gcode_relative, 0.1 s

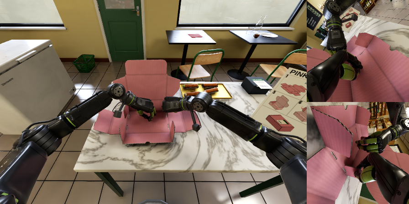R 562 -71 60, 65 5 -76, -6 100 1, 0, tips 14 41 123, 17 52 126, 7 45 63, -10 42 56, -22 41 51. L 505 31 49, 9 -14 -99, 1 99 -14, 0, tips 16 -50 119, 24 -52 124, 6 -52 123, -10 -41 60, -22 -41 54. Base. Camera 105 0 547, 72 1 -69, 1 -100 0

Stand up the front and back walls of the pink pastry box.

T2 G91 G1 X-5.5 Y13.9 Z14.8 A0.5 B-0.3 C0.7 S34.7
T2 M100 (index) -0.2 -1.7 -0.1
T2 M100 (ring) 0.0 -0.5 1.4
